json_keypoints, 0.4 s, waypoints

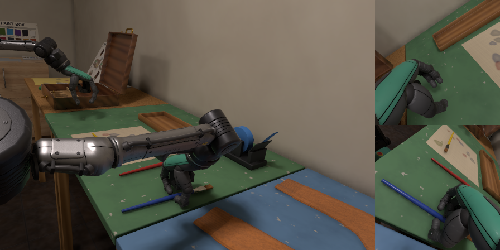R 515 -330 775, 0 -1 -100, 3 100 -1, 8, tips 18 30 106, 18 64 107, 7 43 74, -10 40 66, -21 39 60. L 473 268 866, 5 -15 -99, -100 -2 -5, 34, tips 15 -22 124, 24 -71 125, 6 -71 125, -10 -40 66, -21 -39 60. Base. Camera 229 -752 1120, 56 77 -31, 82 -56 8
{"right": {"points": [515.1, -328.7, 895.4, 514.4, -343.8, 775.5, 515.1, -315.5, 775.3], "thumb": [17.6, 30.3, 106.2], "index": [17.7, 63.9, 107.1], "middle": [6.5, 43.3, 73.8], "ring": [-9.8, 40.3, 66.4], "little": [-21.4, 38.9, 59.9]}, "left": {"points": [467.6, 285.6, 984.4, 446.6, 267.8, 864.6, 500.3, 268.6, 867.1], "thumb": [15.1, -22.3, 124.2], "index": [23.8, -71.3, 125.4], "middle": [5.8, -70.7, 125.3], "ring": [-9.8, -40.3, 66.1], "little": [-20.9, -39.5, 59.8]}, "base": [0.0, 0.0, 0.000]}

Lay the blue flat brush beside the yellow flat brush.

{"right": {"points": [515.6, -329.2, 893.1, 514.4, -341.6, 773.3, 515.1, -319.5, 773.0], "thumb": [17.6, 33.3, 106.3], "index": [18.8, 59.0, 108.2], "middle": [6.5, 43.7, 73.4], "ring": [-9.9, 39.9, 66.2], "little": [-21.4, 38.9, 59.8]}, "left": {"points": [468.4, 285.3, 984.7, 447.1, 267.5, 864.9, 501.2, 268.3, 867.4], "thumb": [15.3, -21.7, 124.4], "index": [23.8, -71.1, 125.3], "middle": [5.8, -70.1, 124.8], "ring": [-10.0, -39.8, 65.8], "little": [-20.6, -39.5, 59.9]}, "base": [-0.1, -0.2, 0.000]}
